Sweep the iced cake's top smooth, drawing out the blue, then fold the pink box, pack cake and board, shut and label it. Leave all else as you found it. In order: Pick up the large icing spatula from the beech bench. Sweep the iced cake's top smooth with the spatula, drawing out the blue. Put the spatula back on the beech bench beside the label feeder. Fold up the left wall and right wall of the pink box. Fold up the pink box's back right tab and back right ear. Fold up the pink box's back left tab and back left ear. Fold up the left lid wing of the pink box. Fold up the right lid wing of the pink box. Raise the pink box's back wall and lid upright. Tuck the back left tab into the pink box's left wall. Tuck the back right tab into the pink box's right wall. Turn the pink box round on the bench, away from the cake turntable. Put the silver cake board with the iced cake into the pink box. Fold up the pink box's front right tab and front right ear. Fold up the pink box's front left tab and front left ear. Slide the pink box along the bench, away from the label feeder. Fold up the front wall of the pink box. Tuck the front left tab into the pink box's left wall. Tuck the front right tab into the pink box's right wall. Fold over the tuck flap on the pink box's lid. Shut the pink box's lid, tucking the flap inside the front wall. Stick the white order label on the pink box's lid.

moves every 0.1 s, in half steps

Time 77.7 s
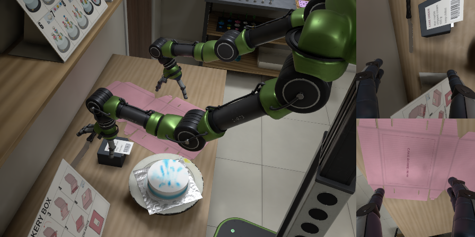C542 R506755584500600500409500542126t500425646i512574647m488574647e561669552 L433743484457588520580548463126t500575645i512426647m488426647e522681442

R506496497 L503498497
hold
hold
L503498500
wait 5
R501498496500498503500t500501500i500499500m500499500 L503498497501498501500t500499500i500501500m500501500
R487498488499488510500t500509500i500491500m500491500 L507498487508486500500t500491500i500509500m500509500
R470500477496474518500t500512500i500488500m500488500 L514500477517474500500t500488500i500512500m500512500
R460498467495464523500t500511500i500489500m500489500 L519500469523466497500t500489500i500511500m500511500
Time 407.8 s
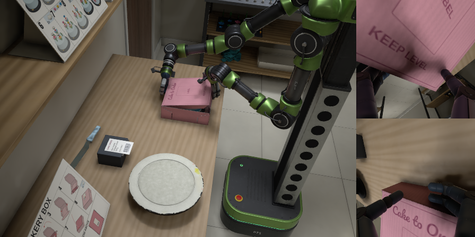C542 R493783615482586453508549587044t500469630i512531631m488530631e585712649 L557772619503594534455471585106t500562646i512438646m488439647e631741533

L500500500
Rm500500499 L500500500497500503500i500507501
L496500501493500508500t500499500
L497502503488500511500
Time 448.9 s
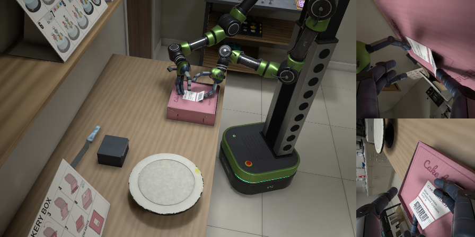C542 R523770608513565426462573557074t500454645i512546647m488545647e584719694 L544771616423538450562564454081t500551646i512453646m488453647e655740617

L499512508484522462500
Rm500503499 L503512508483522464500
L509512508483520464500t500498500
L514508508483518469500
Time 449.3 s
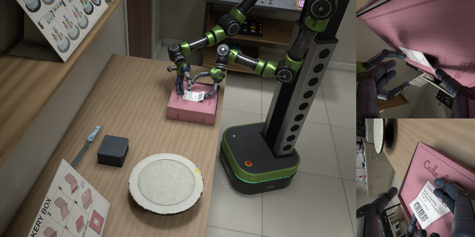C542 R523770608513566426462573557074t500454645i512546647m488545646e585719694 L544774617426550455567545440080t500550645i512453646m488453647e653740618

Rm500503500 L517506505485514474500
L514504504490510483500
Lt500499500
L504500502497502497500
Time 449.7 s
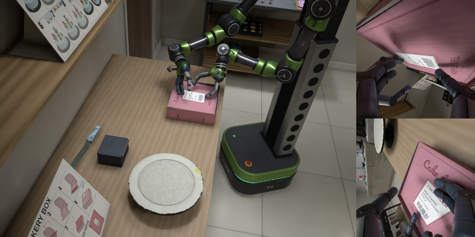C542 R523770608513565425462573557074t500454645i512546647m488546646e585719694 L546775618429555456567535434079t500549645i512453646m488453647e653740618

hold
hold
L509494500
L514490497
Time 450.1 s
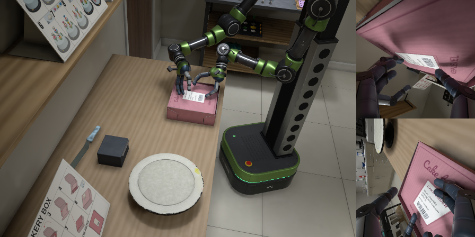C542 R523770608513565425462573557074t500454645i512546647m488545646e585719694 L546774618429555456567534434079t500549645i512453646m488453647e653740618

Rm500502501 L521482496
L521478496
L516482498
L510490498
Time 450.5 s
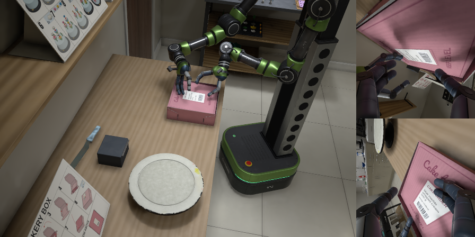C542 R523770608513565426462573557074t500454645i512546647m488545647e585719694 L549771617429555456567534434079t500549645i512453646m488453647e655740617

hold
hold
Rm500502500
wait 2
R509492500 L509474495
R516484498m500501499 L519448486502500501500
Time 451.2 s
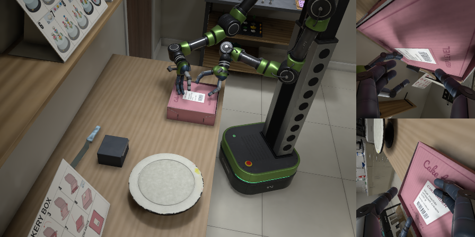C542 R523770608513566426462573557075t500454645i512546647m488546647e585719694 L550770617429555456567534434079t500549645i512453646m488453647e656740617

R528484497 L525430467515498506500
R537490494m500499500 L526428450528496510500
R535504495m500499500 L524434434539494515500
R523514497 L524438425544494515500
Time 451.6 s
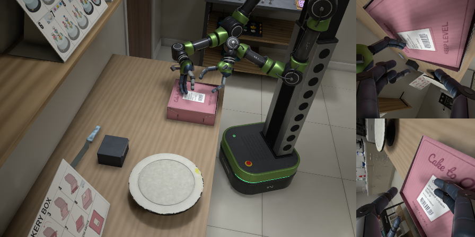C542 R528768607513566426462573557075t500454645i512546647m488546647e590724695 L553759610427557462566545440079t500549645i512453646m488453647e661741614

L521448417544494515500
R507506499 L518456414543494517500
R513492499 L516466409543494517500
R526484496 L517474407543494517500
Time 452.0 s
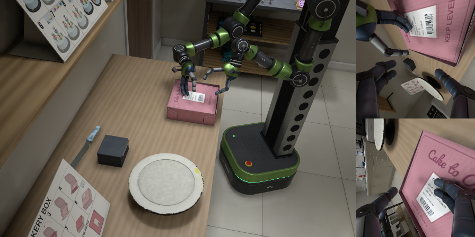C542 R530770607513565425462573557074t500454645i512546647m488545646e591724696 L556752596423558475563565457079t500549645i512453646m488453647e668741612

R544486493 L515478404543494517500
R556494492 L515480404545494517500
R547508492 L514480403545492517500
R530516496 L514482403545492517500
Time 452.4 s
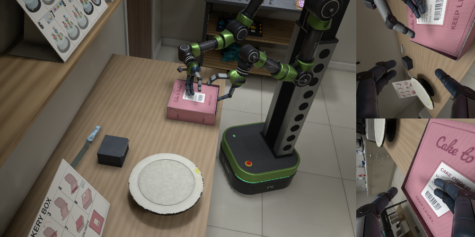C542 R537769606513566426462572558074t500454645i512546647m488545646e599729697 L558748580418556487557579478079t500549645i512453646m488453647e669741613

L512482403544494515500
R506508501 L511484409542494514500
R513494499 L508486436528496510500
R525484498 L508492466515498506500
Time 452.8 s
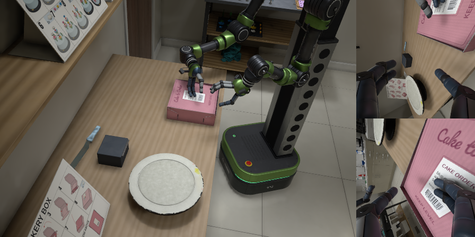C542 R539770605513565425462573557074t500454645i512546647m488545646e600730698 L560746565414551497551586500079t500549645i512453646m488453647e663741610

R546484494
R555492493
R548508495
R529516498
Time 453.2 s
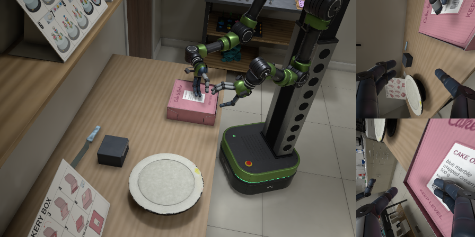C542 R547769604513566426462573557074t500454645i512546647m488545646e606733699 L560745564413550498550587501079t500549645i512453646m488453647e663741610

R512514498
R504504500
R503480503
R504456515
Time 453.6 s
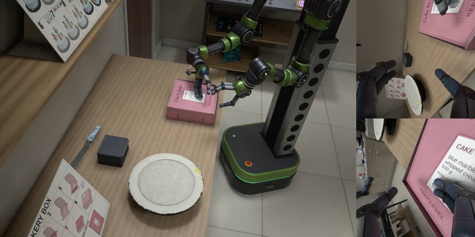C542 R548770603513565425462573557074t500454645i512546647m488545646e607733700 L560746564413550498550587501079t500549645i512453646m488453647e663741610

R504432541
R502420571
R503418593
R507424605
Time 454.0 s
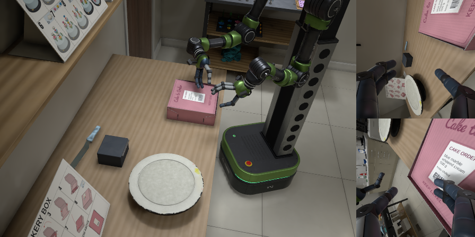C542 R548758613512565425462573557074t500454645i512546647m488545646e611736705 L560746564413550498550587501079t500549645i512453646m488453647e663741610

R511434614
R515442620
R518450624
R520454624
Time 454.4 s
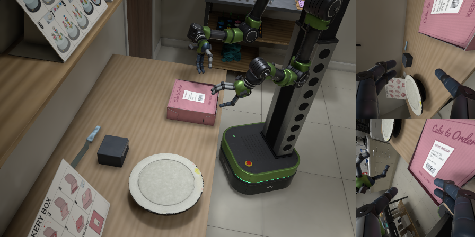C542 R550748632512565425462573557074t500454645i512546647m488545646e617738712 L560746564413550498550587501079t500549645i512453646m488453647e663741610

R520456624
R519458617
R513470584
R509484545
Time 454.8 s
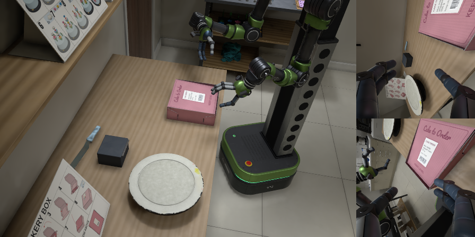C542 R553741651512565425462573557074t500454645i512546647m488545646e622739716 L560746564413550498550587501079t500549645i512453646m488453647e663741610

hold
hold
R502498501
L502498501
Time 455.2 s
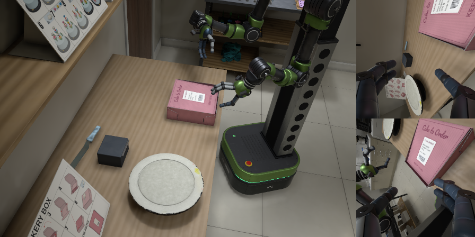C542 R553741653513565425462573557074t500454645i512546647m488545646e622739717 L560746564413550498550587501079t500549645i512453646m488453647e663741610

hold
hold
hold
hold
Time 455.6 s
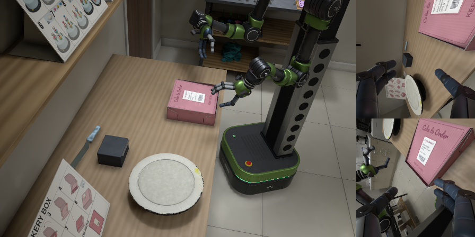C542 R553740653513565425462573557074t500454645i512546647m488545646e622739717 L560745564413550498550587501079t500549645i512453646m488453647e663741610

hold
hold
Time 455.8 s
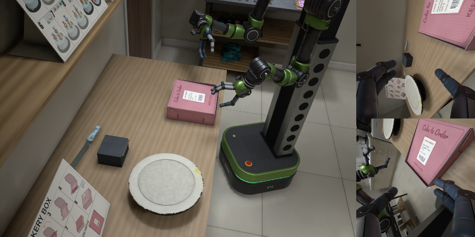C542 R553740653513565425462573557074t500454645i512546647m488545646e622739717 L560746564413550498550587501079t500549645i512453646m488453647e663741610

hold
L502498501
done
